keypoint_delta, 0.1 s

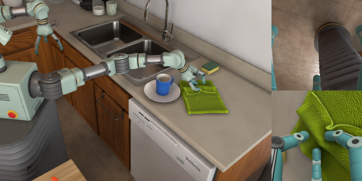R 364 905 1192, 66 75 8, -74 66 -8, 35, tips 0 -25 146, 22 13 147, -22 12 146. L -516 807 1422, 0 100 0, 99 0 -12, 142, tips 0 82 147, 71 -41 147, -71 -41 147. Camera 936, 1 62 78, 100 -1 0

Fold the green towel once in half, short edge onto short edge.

R501486497503497501497503500t500500501i500501500m500500500 L500500500500500500500500500
